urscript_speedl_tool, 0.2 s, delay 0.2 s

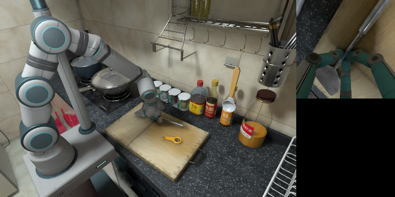R -6 697 781, 12 93 35, -51 36 -78, 4, tips 0 -16 179, 8 5 176, -8 6 176. Camera 1538, -5 58 81, 100 8 0

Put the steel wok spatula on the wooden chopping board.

speedl(in_tool([0.000, -0.001, -0.003, 0.00, 0.00, 0.00]), a=5)
rq_move(230)
set_thumb([0.000, -0.036, -0.002])
set_index([0.040, 0.020, 0.003])
set_middle([-0.038, 0.021, 0.006])
